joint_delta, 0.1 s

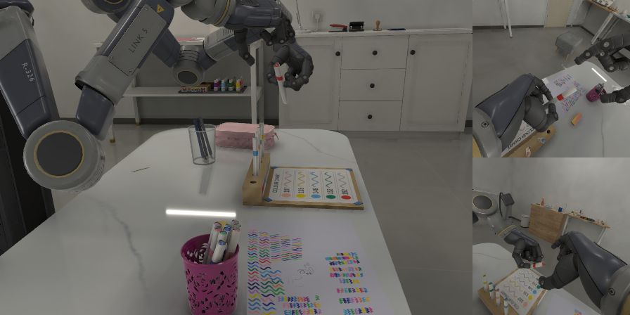R joints 21 37 -48 116 30 -68 36, 489 34 348, 23 57 -79, 87 25 43, 49, tips 15 4 123, 15 91 126, 6 44 74, -10 41 66, -22 39 59. L joints 45 51 -56 86 83 -78 23, 508 92 262, -37 -65 -66, -92 35 17, 1, tips 17 -34 106, 19 -56 108, 7 -45 63, -10 -42 57, -21 -42 52. Torso joints 378. Base. Camera 550 -766 404, -16 93 -33, 99 15 -3

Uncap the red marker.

R480494461530388490506486t501512484i501491487m500500500r500500500l500500499 L503494501501502503493499t500496499i501505497m500501500r500500500l500500500
